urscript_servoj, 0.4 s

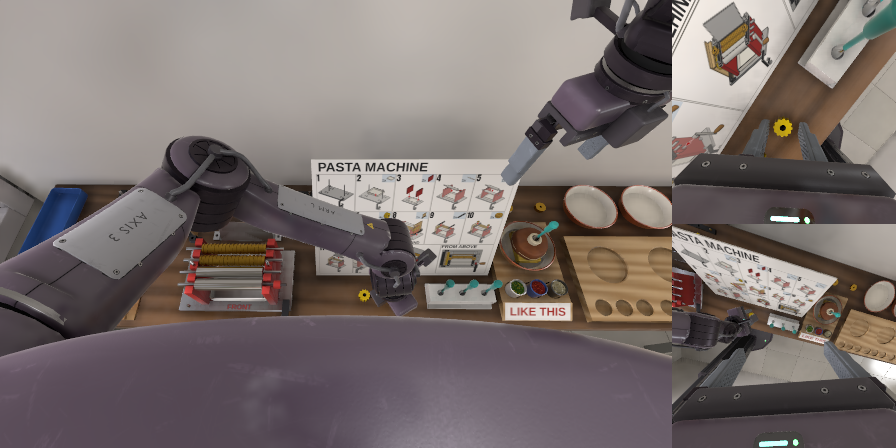R joints 156 58 -137 126 -83 32 126, 377 -279 437, 0 0 -100, 34 -94 0, 110. L joints 65 -9 -121 78 -49 -23 115, 308 -133 23, 8 -15 -98, -87 -49 1, 40. Torso joints 928. Base. Head 0 63. Camera 119 -3 769, 45 0 -89, 0 -100 0
servoj([2.7186, 1.0092, -2.3835, 2.2003, -1.4543, 0.5558, 2.2074]) # right
rq_move(0) # right
servoj([1.1386, -0.1637, -2.1152, 1.3534, -0.8539, -0.3955, 2.0009]) # left
rq_move(161) # left
set_torso([0.928])
set_base([0.000, 0.000, 0.0000])
set_head([-0.0010, 1.0986])

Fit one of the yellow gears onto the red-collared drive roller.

servoj([1.1121, -0.1621, -2.1087, 1.3312, -0.8491, -0.4160, 1.9741]) # left
set_base([0.000, 0.000, -0.0001])
